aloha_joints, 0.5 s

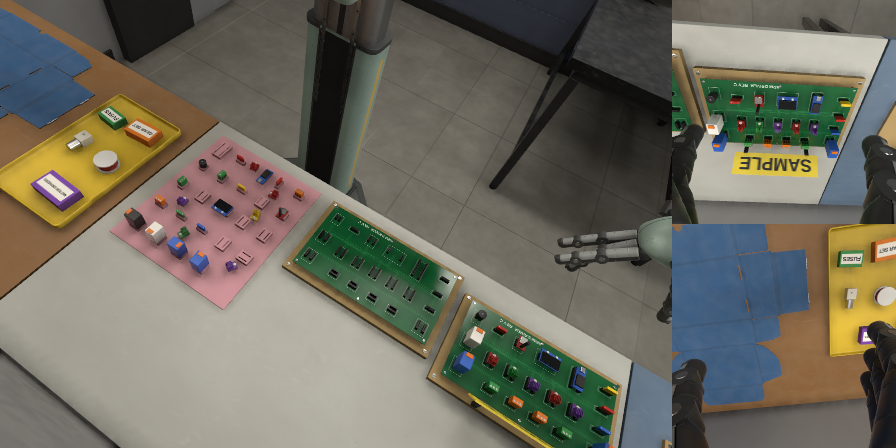R joints -34 137 23 90 -69 38 30, 536 -447 334, 0 0 -100, 0 100 0, 126, tips 0 -75 145, 23 74 147, 0 74 147, -23 74 147. L joints 67 107 -74 74 -74 13 -27, 290 776 208, 23 2 -97, -4 100 2, 126, tips 0 76 145, 23 -103 129, 0 -74 147, -23 -103 129. Torso joints 777. Base. Camera 795 484 728, -51 -21 -84, -56 82 13
[1.174, 1.869, -1.288, 1.294, -1.294, 0.233, -0.477, 1.00, 0.000, 0.076, 0.145, 0.023, -0.103, 0.129, 0.000, -0.074, 0.147, -0.023, -0.103, 0.129, -0.588, 2.392, 0.399, 1.563, -1.200, 0.658, 0.529, 1.00, 0.000, -0.075, 0.145, 0.023, 0.074, 0.147, 0.000, 0.074, 0.147, -0.023, 0.074, 0.147, 0.777, 0.000, 0.000, 0.000]

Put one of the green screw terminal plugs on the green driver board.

[1.113, 1.911, -1.285, 1.468, -1.223, 0.227, -0.331, 1.00, 0.000, 0.076, 0.145, 0.023, -0.103, 0.129, 0.000, -0.074, 0.147, -0.023, -0.103, 0.129, -0.586, 2.394, 0.398, 1.560, -1.202, 0.662, 0.526, 1.00, 0.000, -0.075, 0.145, 0.023, 0.074, 0.147, 0.000, 0.074, 0.147, -0.023, 0.074, 0.147, 0.776, 0.000, 0.000, 0.000]
